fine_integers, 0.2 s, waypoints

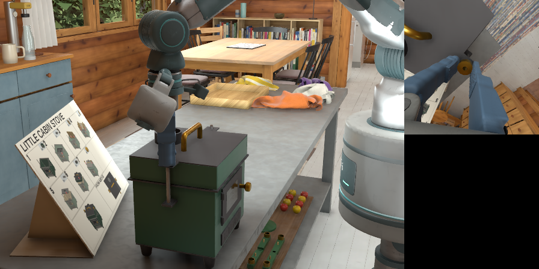R 601 354 256, 0 0 -100, -13 99 0, 27. Base. Camera 479 1291 590, 5 -96 -29, -100 -5 0
60053,35402,25570,1992,-31325,25,2675,0,0,0

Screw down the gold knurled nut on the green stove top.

60594,35144,25584,-6588,-30724,-101,97,3,0,2
